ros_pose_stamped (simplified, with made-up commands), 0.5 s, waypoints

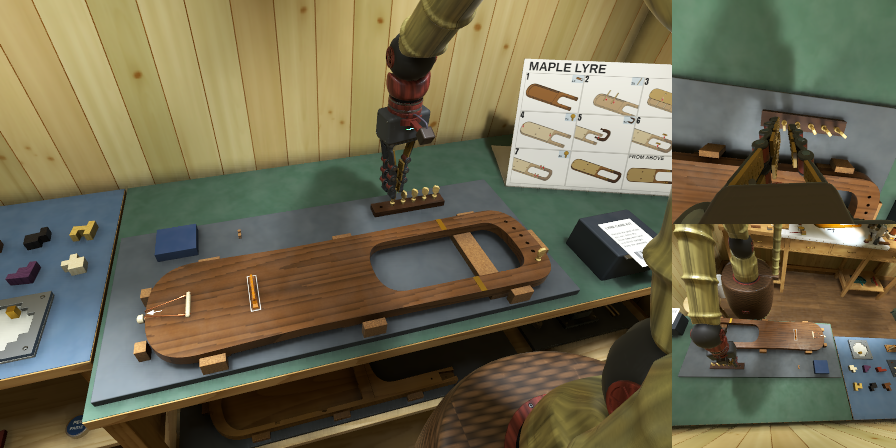R 623 36 88, 0 0 -100, 24 -97 0, 13. Camera -37 298 622, 72 -14 -68, -19 -98 0
pose: {position: {x: 0.6226, y: 0.0362, z: 0.0885}, orientation: {x: -0.993, y: -0.120, z: 0.000, w: 0.000}}
gripper: {position: 0.0130}

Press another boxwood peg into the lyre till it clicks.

pose: {position: {x: 0.6216, y: 0.0363, z: 0.0785}, orientation: {x: -0.993, y: -0.120, z: 0.000, w: 0.001}}
gripper: {position: 0.0123}
